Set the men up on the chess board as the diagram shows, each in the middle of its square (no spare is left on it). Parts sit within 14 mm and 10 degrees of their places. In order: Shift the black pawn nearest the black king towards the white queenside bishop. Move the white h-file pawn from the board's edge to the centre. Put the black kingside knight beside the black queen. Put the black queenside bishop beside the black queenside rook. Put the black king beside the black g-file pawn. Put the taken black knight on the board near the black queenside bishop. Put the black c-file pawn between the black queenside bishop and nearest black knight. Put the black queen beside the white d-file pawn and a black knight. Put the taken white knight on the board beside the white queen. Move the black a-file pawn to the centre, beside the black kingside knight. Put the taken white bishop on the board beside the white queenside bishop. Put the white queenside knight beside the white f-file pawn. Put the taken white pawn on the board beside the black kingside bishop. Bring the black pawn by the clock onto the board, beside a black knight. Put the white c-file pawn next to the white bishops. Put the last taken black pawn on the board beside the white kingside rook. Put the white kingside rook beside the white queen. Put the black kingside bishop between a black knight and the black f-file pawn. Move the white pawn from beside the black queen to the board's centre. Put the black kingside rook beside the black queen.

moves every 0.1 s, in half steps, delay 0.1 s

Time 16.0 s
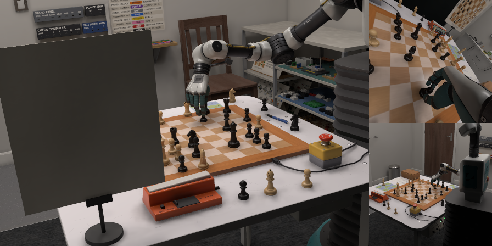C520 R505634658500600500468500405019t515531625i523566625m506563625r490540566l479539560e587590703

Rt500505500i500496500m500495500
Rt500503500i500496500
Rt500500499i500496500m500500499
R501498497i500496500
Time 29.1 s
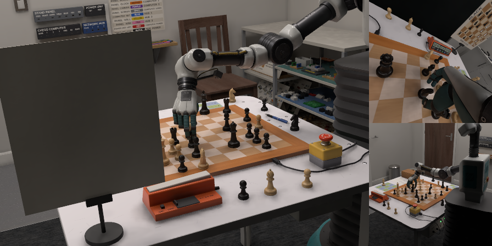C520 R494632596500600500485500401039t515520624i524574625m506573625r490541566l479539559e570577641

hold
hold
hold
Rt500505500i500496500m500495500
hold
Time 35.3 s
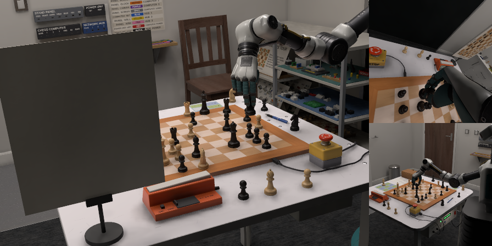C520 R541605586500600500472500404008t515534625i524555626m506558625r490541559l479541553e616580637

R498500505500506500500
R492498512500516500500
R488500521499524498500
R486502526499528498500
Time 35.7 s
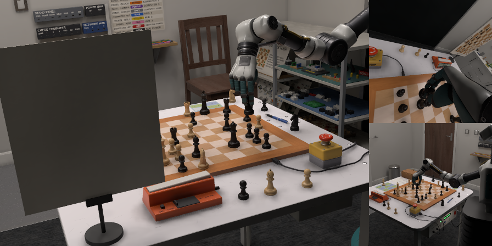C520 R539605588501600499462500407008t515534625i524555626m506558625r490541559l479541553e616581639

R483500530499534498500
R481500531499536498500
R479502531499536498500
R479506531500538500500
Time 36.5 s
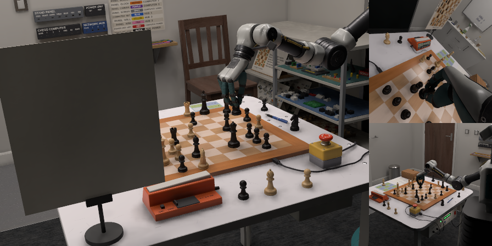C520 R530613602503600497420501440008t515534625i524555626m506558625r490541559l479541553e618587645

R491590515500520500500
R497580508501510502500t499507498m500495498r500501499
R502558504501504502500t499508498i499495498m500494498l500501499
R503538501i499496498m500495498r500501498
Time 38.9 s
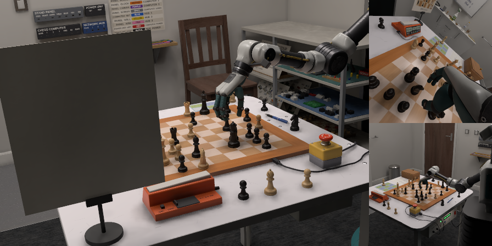C520 R527622612502600497412500453045t515516625i524577625m507577625r490541564l479539559e621591651

R493494576503514503500r500499501
R494500560503512501500
R496500539503508501500
R499500522503506501500
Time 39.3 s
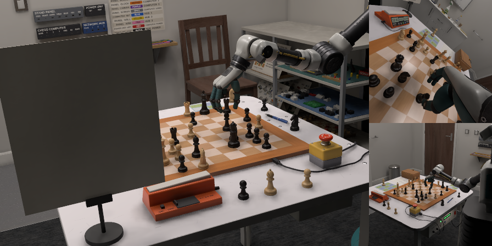C520 R525621627500600499408500462045t515516625i524577625m507577625r490540566l479539559e621593662

R500500515
hold
hold
hold
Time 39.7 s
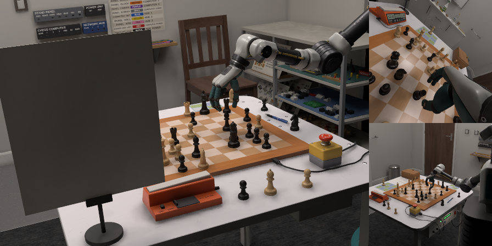C520 R525621630500600500407500464045t515516625i524577625m507577625r490540566l479539559e621593664

R502520499t500506500i500495500m500495500
R504536500
R504542500t500506500m500495500
R502534499t500505500i500495500m500495500
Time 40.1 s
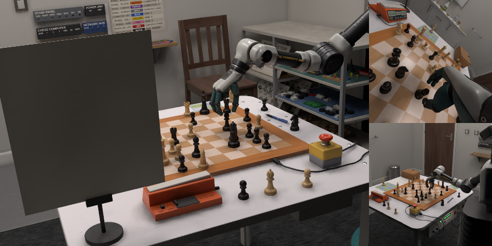C520 R525627630500600500407500463035t515522625i524572625m507572625r490540566l479539559e622594664

R502524499t500505500i500495500m500495500
R502514499t500505500m500495500
Rt500505500i500495500m500495500
R502504499t500505500i500495500m500495500
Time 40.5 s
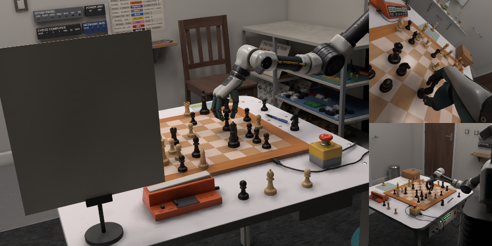C520 R525631630500600500407500464026t515527625i524567625m507567625r490540566l479539559e623595663

Rt500505500i500495500m500495500
Rt500505500i500495500m500495500
Rt500505500i500495500m500495500
Rt500501500i500495500m500499500
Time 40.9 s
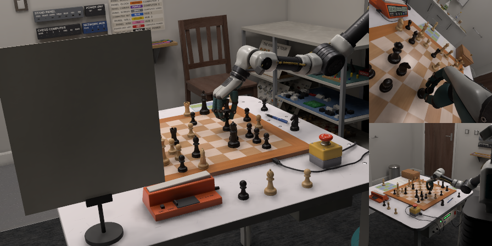C520 R525631630500600500407500463015t515531625i524561626m507561626r490540566l479539559e623595663

Rt500504499i500499500m500498499
Rt501509497i499498499m499496498r500500499l500501499
R502500499t501514495i499497498m499494497r500500497l501500497
R502496499t501509497i499498498m500496498
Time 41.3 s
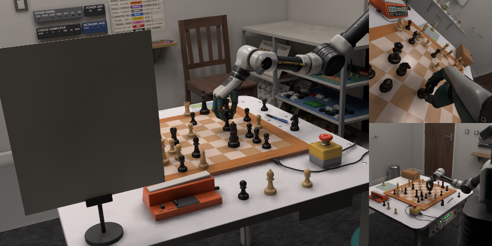C520 R525631630500600500407500463013t515533625i524560626m506561626r490540565l479539559e623595663

R502486499t500506498i500497499r500500497l501500497
R502478499i499496499m500497499r500500497l500500498
R503476501t500506499m500496499l500500498
R503482501t500507498m500495498r500500497l500501498
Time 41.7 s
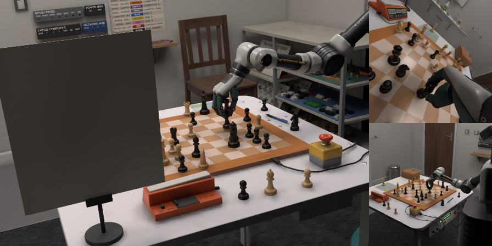C520 R525628630500600500407500464009t515535624i524559625m506559625r491540561l479539555e622595663

R502488499t500509497i499495498r500500497l501501498
Rm500495498l500501498
Rt500509497r499501498l500501498
hold
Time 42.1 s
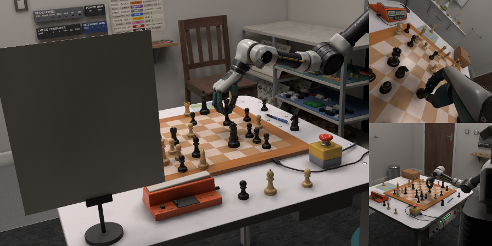C520 R525625630500600500407500464009t515536624i523559625m506559625r491540558l479540553e622594664

R502500504t501510497m500494498
R499500518500502500500i499495499r500501499l500501499
R496500535500506500500
R494500555500510500500t500510497r500501499
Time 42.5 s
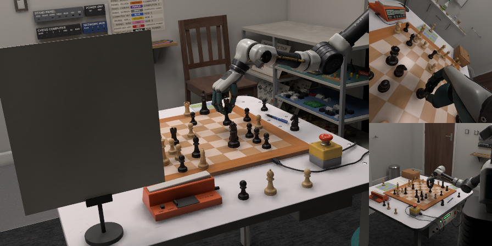C520 R525625632500600500406500465008t515536624i523559625m507559625r490541557l478541551e622594665

R493500571500512500500i499494498m499494497r500501499
R491502581500512500500
R490504584500514500500
R490510579500514500500
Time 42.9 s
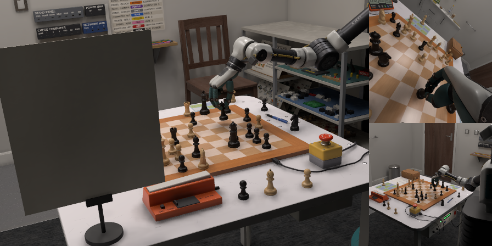C520 R523626648500600500404500473008t515536624i523559625m506559625r490542556l478542551e622593675

R492514565500510500500
R497518543501506502500
R500518524501504502500
R500516509
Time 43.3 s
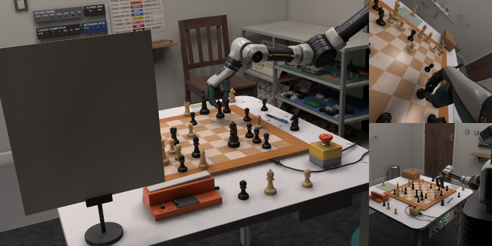C520 R521629661500600500402500480008t515536624i523558625m506559625r490542556l478542551e623591685

R501512502
R502506499
hold
hold
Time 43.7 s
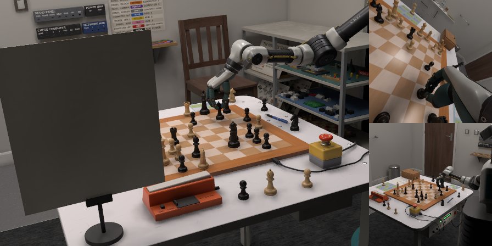C520 R521630661500600500402500480008t515535624i523558625m506558625r490542556l478542551e623591685

R502506499t500505499i500498499m500497499
Rt500501500i500500501m500500501
Rt500498500i500502500m500502500
Rt500496500i500505500m500505500
R502508499t500490500i500511500m500512500r500499502l500499501
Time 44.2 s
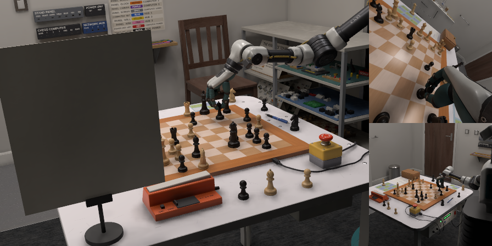C520 R521630661499600500402499480010t515534624i523559625m506559625r490542556l478542551e623591685

Rt500489500i500513500m500512500r500497503l501497503
Ri500508500m500507500r500499506l500498505
R502496499i500504500m500503500r500499504l500499503
R502484499t500498500i500502500m500502500r500500503l500500502
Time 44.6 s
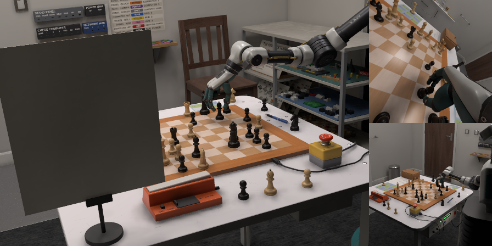C520 R521631661500600500402500480033t514523624i523571625m506571625r490540559l479539554e623591685

R501470502r500500502l501500502
R496452506r500500502
R491440515r500500502
R478440534r500500502l500500502
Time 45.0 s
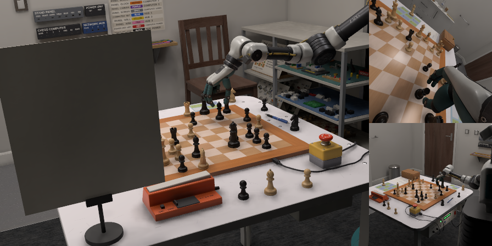C520 R520623662500600500402500480037t514521624i523573625m506573625r490540563l479539557e621587687

R468452550r500500502
R458472563r500500502l500500502
R455490566
R466498551
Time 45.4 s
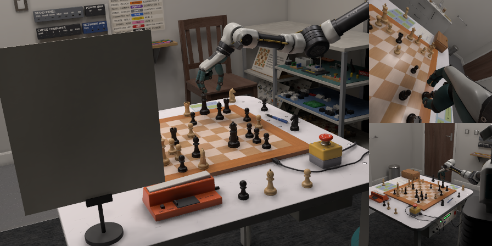C520 R514615672500600500402500480037t514521624i523573625m506573625r490540565l479539559e616581687

R481500531500500500500
R490500518
R495500509
R498500505
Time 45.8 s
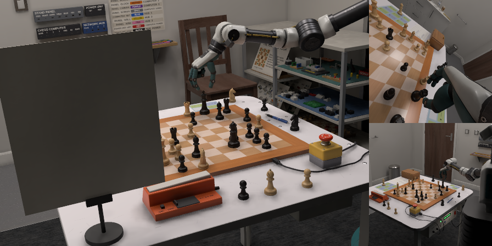C520 R508615680501600500402500480037t514521624i523573625m506573625r490540566l479539559e611574683

hold
hold
hold
R502516499
